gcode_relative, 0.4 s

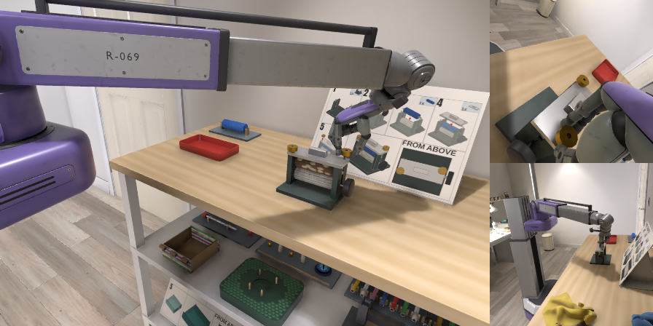R 613 -414 130, 0 0 -100, -10 99 0, 21, tips 15 28 122, 24 63 123, 6 64 122, -8 29 64, -17 31 56. Base. Camera -155 -558 421, 79 45 -41, 50 -87 1

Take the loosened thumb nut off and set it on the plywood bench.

G91 G1 X0.1 Y1.3 Z0.7 A0.0 B0.0 C0.0 S5.7
